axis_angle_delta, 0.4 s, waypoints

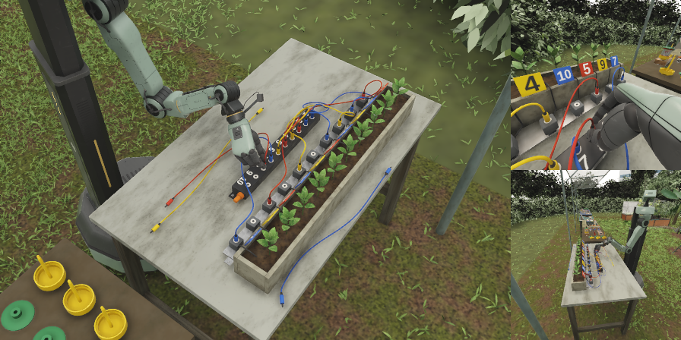R 309 -580 876, 38 -34 -86, -65 -76 1, 5, tips 20 41 148, 21 74 151, 8 54 80, -13 50 73. Base. Camera -380 -1541 2270, 36 52 -77, 83 -56 0

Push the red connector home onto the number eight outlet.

position: 0.1 -0.1 0.6; rotation: 0.99 0.13 0.06 0.7; gripper: 0.4; thumb: -0.1 0.0 0.1; index: 0.0 -0.3 0.0; middle: -0.1 -0.2 0.8; ring: 0.0 -0.2 0.7
base: 0.0 0.0 0.0
